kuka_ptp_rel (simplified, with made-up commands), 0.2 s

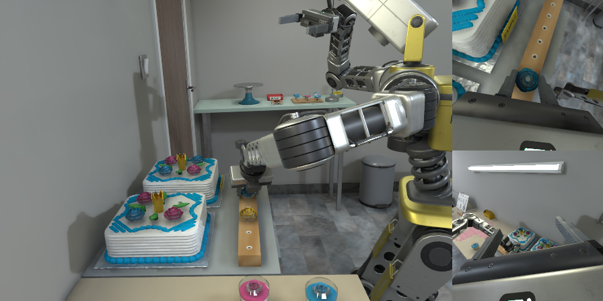R joints 81 47 -24 133 -98 65 19, 353 -71 1360, 57 82 -9, 80 -53 27, 110. L joints 87 58 -110 113 -98 30 -5, 448 129 900, 31 -56 -77, -87 -49 0, 43. Torso joints 428. Base. Camera 114 1044 1344, 38 -87 -31, -92 -38 -5

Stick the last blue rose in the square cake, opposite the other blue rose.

L: PTP_REL {A1 0.85, A2 0.42, A3 0.52, A4 0.67, A5 0.78, A6 1.04, A7 -0.05}
L: GRIP(40.2)
